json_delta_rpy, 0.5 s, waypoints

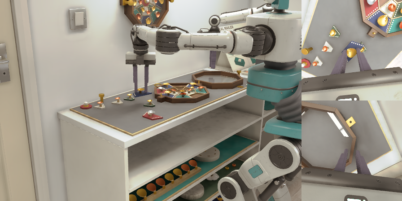R 569 -263 74, 0 0 -100, 75 -66 0, 27. L 505 370 84, 1 1 -100, -76 -65 -1, 33. Base. Camera -614 1419 550, 67 -67 -32, -71 -71 -1

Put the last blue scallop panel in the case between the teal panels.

{"right": {"position": {"x": 0.1, "y": 0.2, "z": 0.1}}, "left": {"position": {"x": -94.5, "y": -179.0, "z": 7.5}, "rotation": {"roll": -0.3, "pitch": 0.7, "yaw": 7.4}, "grip": 0.22}}
